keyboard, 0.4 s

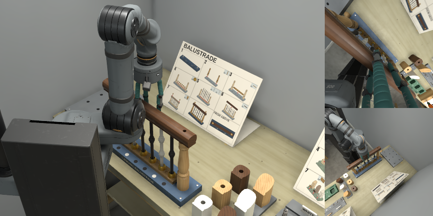R -60 947 1178, -1 100 -1, 73 1 69, 59. Base. Camera 2083, -1 63 78, 100 1 0

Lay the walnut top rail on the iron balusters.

> f2 z14
